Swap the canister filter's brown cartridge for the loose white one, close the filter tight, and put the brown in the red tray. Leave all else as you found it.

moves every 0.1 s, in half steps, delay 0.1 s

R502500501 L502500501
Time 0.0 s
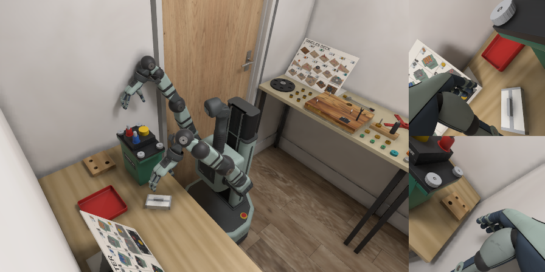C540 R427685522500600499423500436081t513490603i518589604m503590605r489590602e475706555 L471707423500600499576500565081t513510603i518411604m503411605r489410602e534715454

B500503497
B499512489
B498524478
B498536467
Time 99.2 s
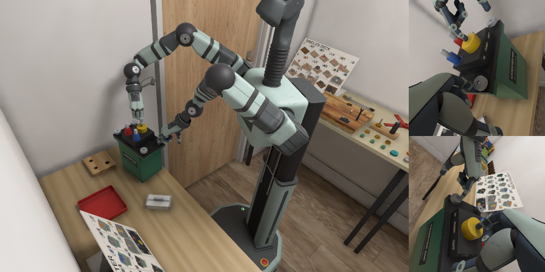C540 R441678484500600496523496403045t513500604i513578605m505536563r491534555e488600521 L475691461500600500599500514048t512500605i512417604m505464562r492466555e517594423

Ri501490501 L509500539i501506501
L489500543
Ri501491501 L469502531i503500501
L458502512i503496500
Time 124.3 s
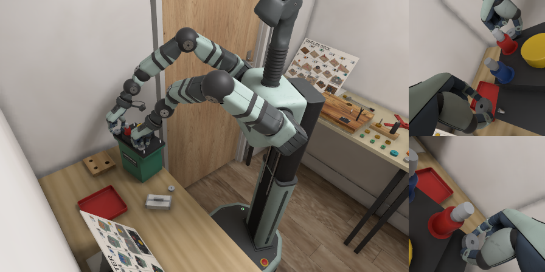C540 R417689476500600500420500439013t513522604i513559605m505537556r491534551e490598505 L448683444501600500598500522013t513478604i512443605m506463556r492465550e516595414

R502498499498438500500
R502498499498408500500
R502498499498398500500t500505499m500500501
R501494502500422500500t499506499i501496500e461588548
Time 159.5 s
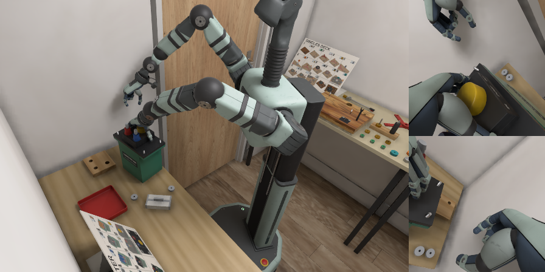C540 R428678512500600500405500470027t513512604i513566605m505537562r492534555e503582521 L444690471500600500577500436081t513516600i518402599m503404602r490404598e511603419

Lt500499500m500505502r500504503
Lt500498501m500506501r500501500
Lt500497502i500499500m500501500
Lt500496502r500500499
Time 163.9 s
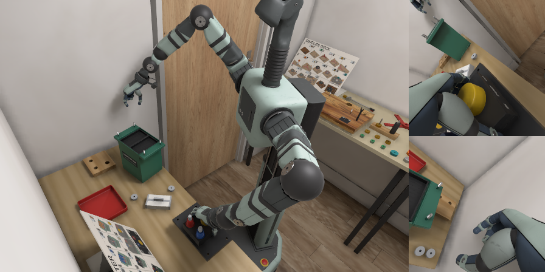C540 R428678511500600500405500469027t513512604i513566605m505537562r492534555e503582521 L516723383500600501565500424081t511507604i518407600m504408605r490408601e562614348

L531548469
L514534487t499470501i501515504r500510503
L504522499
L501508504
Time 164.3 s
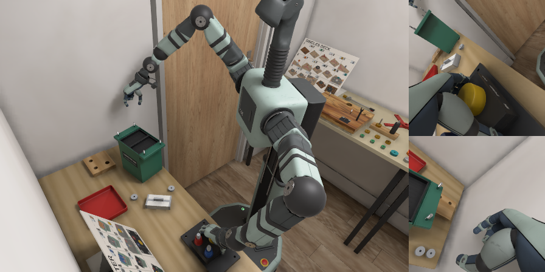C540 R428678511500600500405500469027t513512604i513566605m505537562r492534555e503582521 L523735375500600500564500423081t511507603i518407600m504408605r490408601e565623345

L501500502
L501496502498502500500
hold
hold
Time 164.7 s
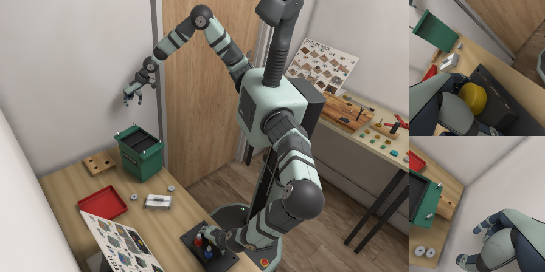C540 R428678511500600500405500470027t513512604i513566605m505537562r492534555e503582521 L523736375499600500564501423081t512507604i518407600m503408605r489408601e564625344

L501500502500500498500t498478502i500511504m500513502r500509503
Lt499493502i500504502m500504501r500503501
Lt499500500i500499500m500499500r500499500
Lt500500501
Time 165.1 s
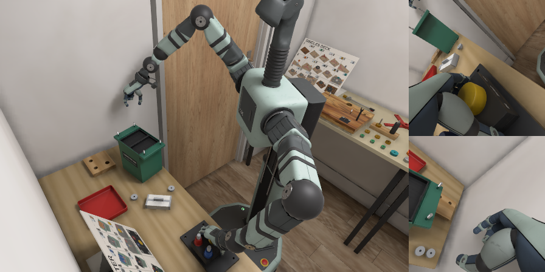C540 R428678511500600500405500469027t513512604i513566605m505537562r492534555e503582521 L523736375499600501563501423081t512508603i518405600m503408605r489407601e564625344

Lt500498500i500500499m500499499r500499499
Lt500498501i500500499m500499499r500499499
Lt500499501i500498498m500497498r500497498
Lt500505498i500492494m500494495r500493496
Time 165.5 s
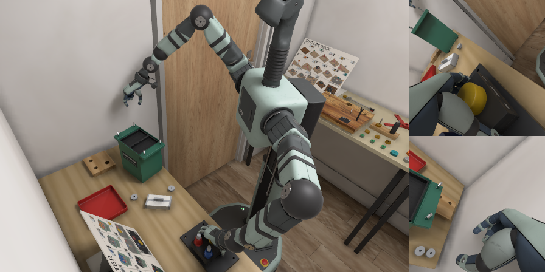C540 R428678511500600500405500469027t513512604i513566605m505537562r492534555e503582521 L523736375500600500563500423081t512511603i518404599m503406604r489405600e564625344

Lt500509495i500487491m500493495r500492495
L501500502t499509494i500490493m500496497r500495497
Lt500507495i500495498m500499500r500499499
Lt500501499i500500501m500502501r500502501
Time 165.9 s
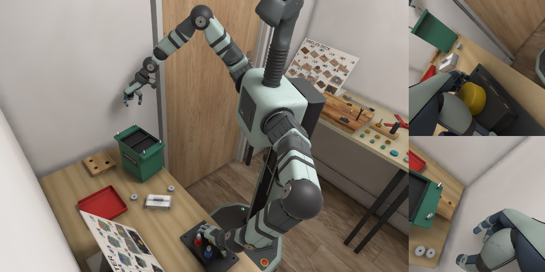C540 R428678511500600500405500469027t513512604i513566605m505537562r492534555e503582521 L523737375500600500563500423081t512521598i518392591m503399599r489398595e564625344

Lt502499501i500502503r500503501
Lt502498501i500503502r500502501
Lt502498501i500503502
Lt500499501i500503502
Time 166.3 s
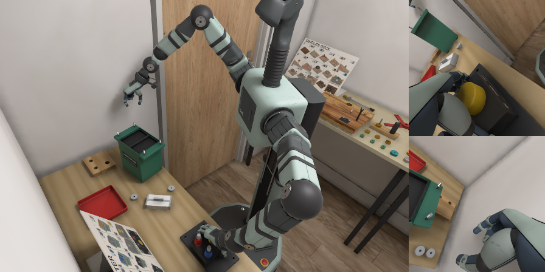C540 R428678511500600500405500470027t513512604i513566605m505537562r492534555e503582521 L523737375500600500563500423081t514520598i518395594m503401600r489400596e564625344

Lt500499500i500503502
Li500503502
Lt499500500i500503502
Lt500501500i500503502
Li500503502
Lt499500500i500503502
L501496502i500502502
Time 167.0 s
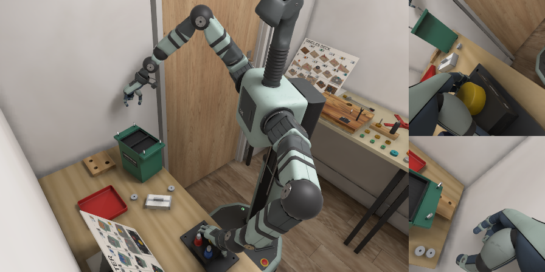C540 R428678511500600500405500469027t513512604i513566605m505537562r492534555e503582521 L523737375500600500563500423081t514520598i518400597m503401600r489401596e564625344

L501486502
L502474500
L501460502
L503454503e510462509
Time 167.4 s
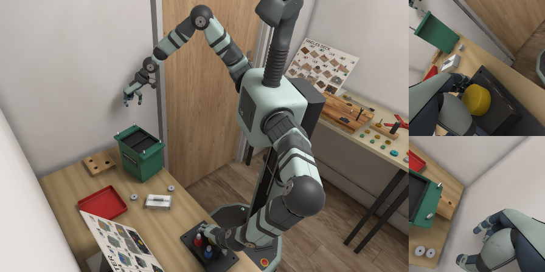C540 R428678511500600500405500469027t513512604i513566605m505537562r492534555e503582521 L523733375500600500563500423081t513519598i517402599m503401600r489401596e564622345

L503460503e510466509
L502472500e504476507
L502484500
hold
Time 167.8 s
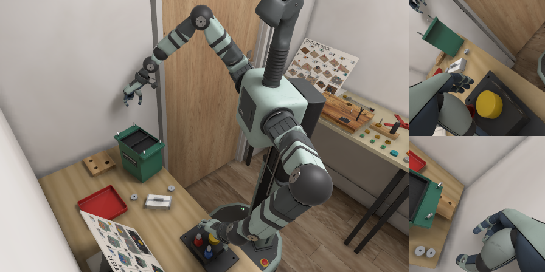C540 R428678511500600500405500470027t513512604i513566605m505537562r492534555e503582521 L523725375500600500564500423081t513519598i517402599m503401600r489401596e566615347

R502500500
hold
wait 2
L501498504
L500500508
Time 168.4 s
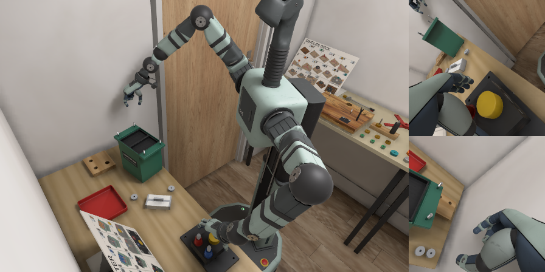C540 R428678511500600500405500469027t513512604i513566605m505537562r492534555e503582520 L523725375500600500563500423081t513519598i517402599m503401600r489401596e567614347

hold
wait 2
Li500501500
Lt500498502i501503502m501501501r500508503
Lt501495503i502506504m501504503r500536502
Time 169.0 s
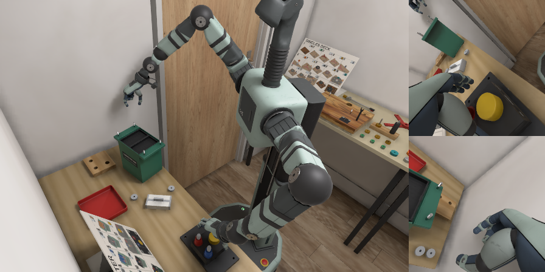C540 R428678511500600500405500469027t513512604i513566605m505537562r492534555e503582520 L523725376500600501563500423081t512519598i517402599m503401600r489401596e566614347

Lt501493504i502507504m502507504r501557484
Lt500493503i502507503m501508504r502555464
Li501504502r502532462
hold
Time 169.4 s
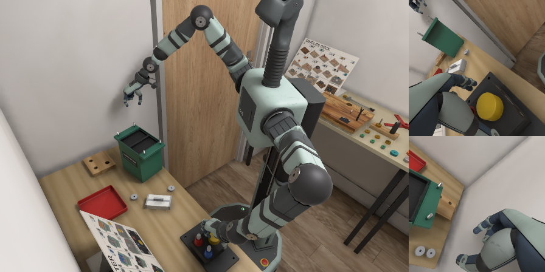C540 R428678511500600500405500469027t513512604i513566605m505537562r492534555e503582520 L523725376500600501563500423081t513513602i520410603m505409604r491462575e566614347

Lr501502491
Lr500501494
Lt500496501i500501500m500501500r500500495
L495490511t500490501i500504501m500505500
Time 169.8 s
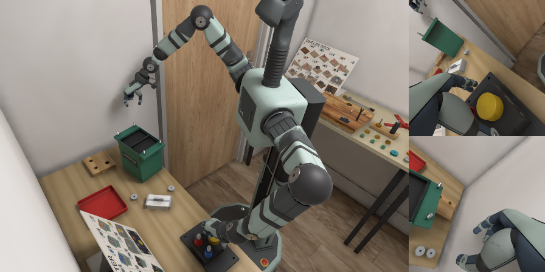C540 R428678511500600500405500469027t513512604i513566605m505537562r492534555e503582520 L523725376500600501563500423081t513511603i520411604m505410605r492467558e566614347

L484478523500498500500t500487501i500507501m500508500
L470462538t500487501i500509501m500510500
L457448555500496500500t500488500i500511500m500511500
L449440563t500488500i500511500m500511500
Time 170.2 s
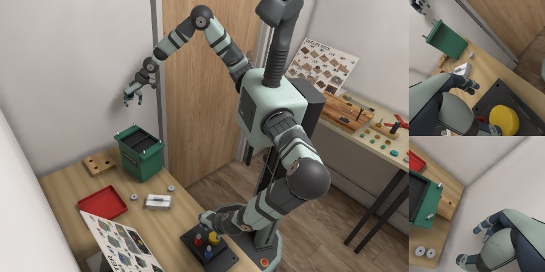C540 R428678511500600500405500470027t513512604i513566605m505537562r492534555e503582520 L518719381500600501564500424065t513497604i520419605m505419605r491467556e564611348

L446436567500496500500t500488500i500511500m501511500
L446436567500496500500t500489500i500511500m501511500
L446436567500496500500t500496500i500511500m500511500
L446436567500496500500t500498500i500510500m500510500e462460538
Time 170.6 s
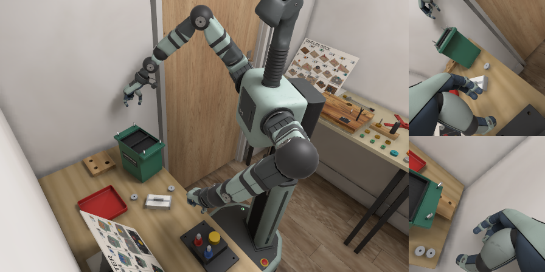C540 R428678511500600500405500470027t513512604i513566605m505537562r492534555e503582520 L505706396500600500567500426038t513484604i520433605m506433605r491467556e557602354

L446436569500496500500t500498500i500505500m500505500
L444436566500496502500i500503500m500504500
L444436566500496502500t501500500m500501500
L444438568500496500500t501487497i499508498m500507498r500499499
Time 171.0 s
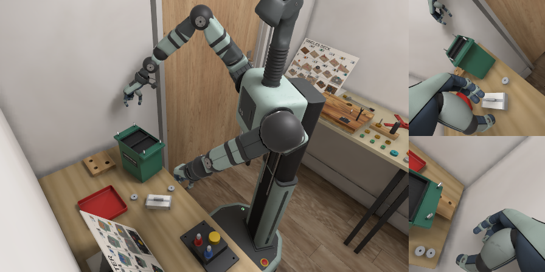C540 R428678511500600500405500470027t513512604i513566605m505537562r492534555e503582520 L492692410500600500569500428029t513482604i520440605m505441605r491467556e549592365

L443442570502496500500t500499500i500501500m500501500r500499500
L441458572502496500500t500492498i500504499m500504499r500500499
L436480575500496500500t499504501i501497501m500497501r500500501
L430498579500496500500
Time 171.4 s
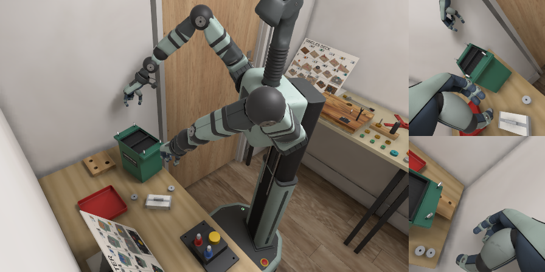C540 R428678511500600500405500470027t513512604i513566605m505537562r492534555e503582520 L479681426500600500571500430019t513476603i520444605m505444604r491466555e541585378

L430506581502496500500
L432508582501496502500
L434506580501496502500
L434506580500496502500
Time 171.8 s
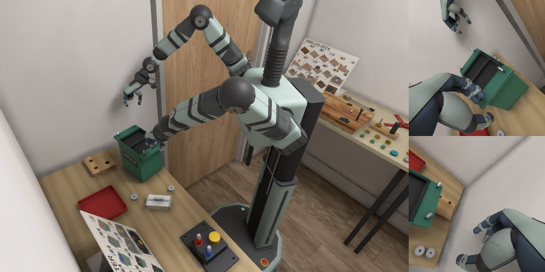C540 R428678511500600500405500470027t513512604i513566605m505537562r492534555e503582520 L462683444500600500573500432025t512479604i520442605m505441605r491466556e526588393

L432508580500496502500
L435508576502496500500
L439506571502496500500
L450504558500496502500
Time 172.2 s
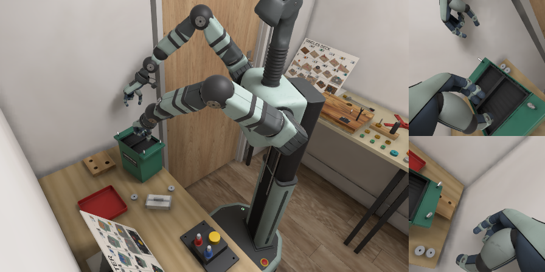C540 R428678512500600500405500470027t513512604i513566605m505537562r492534555e503582520 L447684462501600500575500434025t512479604i520442605m505441605r491466556e516596409

L467502539
L484500521
hold
hold
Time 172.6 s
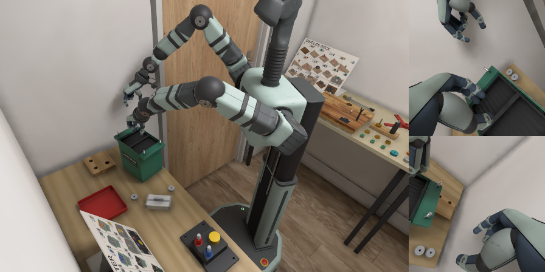C540 R428678512500600500405500470027t513512604i513566605m505537562r492534555e503582520 L440685470500600500576500435025t512479604i520442605m505441605r491466556e511602419

hold
hold
hold
hold
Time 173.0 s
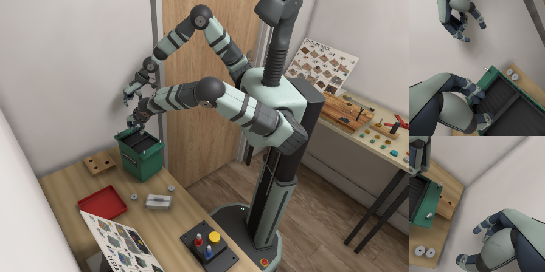C540 R428678511500600500405500469027t513512604i513566605m505537562r492534555e503582520 L440685469500600500576500435025t512479604i520442605m505441605r491466556e511602419

L503498495
hold
hold
hold
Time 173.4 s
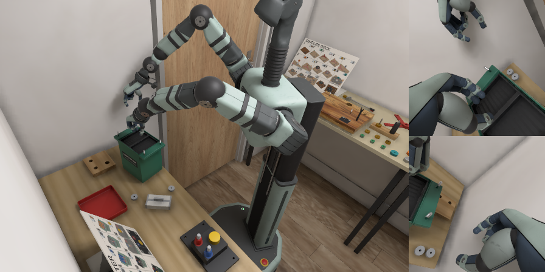C540 R428678512500600500405500470027t513512604i513566605m505537562r492534555e503582520 L440685469500600500576500435025t512479604i520442605m505441605r491466556e511602418

hold
L504514499
L505532497
L503542495
L501546494
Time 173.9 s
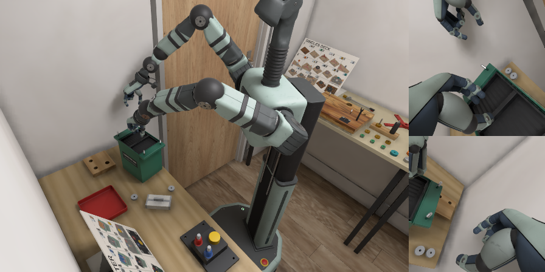C540 R428678512500600500405500469027t513512604i513566605m505537562r492534555e503582520 L441689469500600500576500435025t512479604i520442605m505441605r491466556e510604418

L503538497
L504526499
L504512499
hold
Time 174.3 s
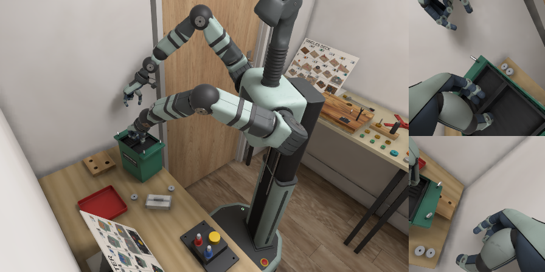C540 R428678512500600500405500469027t513512604i513566605m505537562r492534555e503582520 L440697468500600500576500435025t512479604i520442605m505441605r491466556e508609419

hold
hold
Lt500499500i500502500m500501500
Lt500495500i500506500m500505500
hold
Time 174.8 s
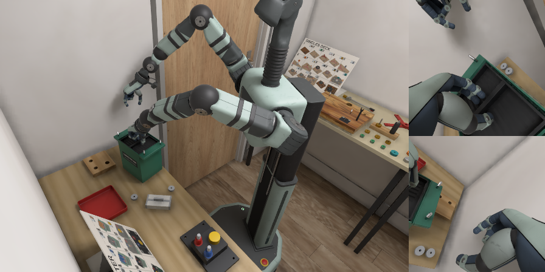C540 R428678512500600500405500469027t513512604i513566605m505537562r492534555e503582520 L440698469500600500576500435024t512479604i520443605m505442605r491466556e508609419

Li500506500m500505500
Lt500497500i500506500m500505500
Lt500497500i500506500m500505500
Lt500497500i499506500m500505500
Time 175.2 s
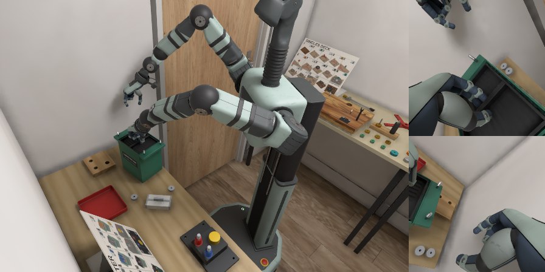C540 R428678512500600500405500469027t513512604i513566605m505537562r492534555e503582520 L440698469500600500576500435012t512474604i521450606m505448605r491466556e508609419

Lt500496500i499502499m500505500
Lt500496500i499501499m500505500
Lt500496500m500501500
Lt500499500i500502500m500501499
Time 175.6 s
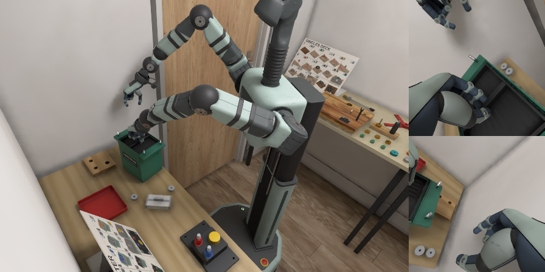C540 R428678512500600500405500470027t513512604i513566605m505537562r492534555e503582520 L440698469500600500576500435006t513471605i520452605m506453606r491466556e508609419

Lt501496498i499504499m499503498r500500499
Lt501492497i499507498m499506497r500500497
Lt501490496i499508497m499507497
Lt501491497
L505488497r500500498e500502494
L505476497i498506498r500500498
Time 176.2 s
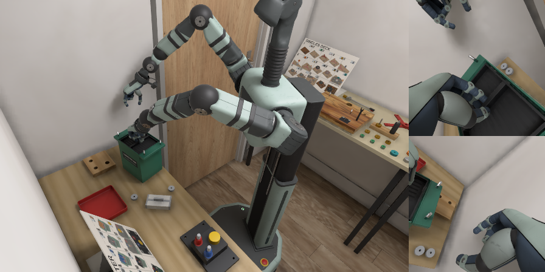C540 R428678512500600500405500469027t513512604i513566605m505537562r492534555e503582520 L440697469500600500576500435004t513469604i521453605m505453605r491466553e508609418

L505468497r500500498
L502464499
L502452499r500500498
L502444499
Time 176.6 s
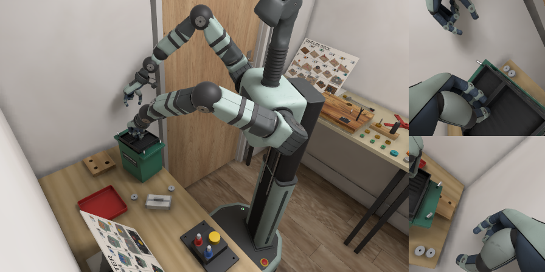C540 R428678512500600500405500469027t513512604i513566605m505537562r492534555e503582520 L440691469500600500576500435004t513470604i520453605m505454605r491466551e509606418

L502452499
L503466497t500490497r500499498
L507478481500498500500
L509484463500496500500
